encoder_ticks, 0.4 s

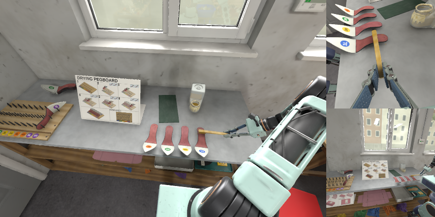R joints 43 65 -2 81 37 70 22, 449 -202 49, 7 70 -71, 100 -5 5, 13. Torso joints 403. Base. Head 6 49. Camera -3 143 757, 66 7 -75, 10 -99 0
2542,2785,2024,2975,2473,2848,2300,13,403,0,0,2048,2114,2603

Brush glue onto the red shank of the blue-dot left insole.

2644,2745,2066,3127,2511,2740,2082,9,403,0,0,2048,2112,2602
